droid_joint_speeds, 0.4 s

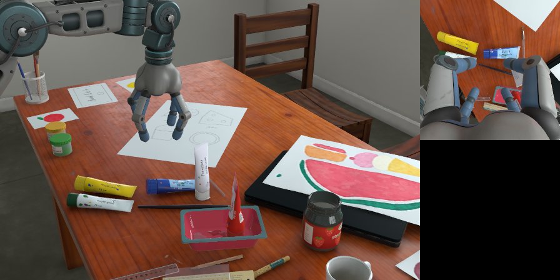R joints 48 39 34 67 -8 83 70, 209 -570 191, 2 6 -100, -86 -51 -5, 82, tips 0 -51 158, 50 0 157, 0 51 157, -50 0 157. Torso joints 513. Camera -757 -203 686, 79 -41 -46, -47 -88 -1

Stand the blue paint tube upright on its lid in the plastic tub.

[-0.07, 0.04, 0.08, 0.13, 0.15, -0.21, -0.14, 0.49, 0.000, 0.000, 0.000, 0.000, 0.000, 0.000, 0.000, 0.000, 0.000, 0.000, 0.000, 0.000, 0.000]
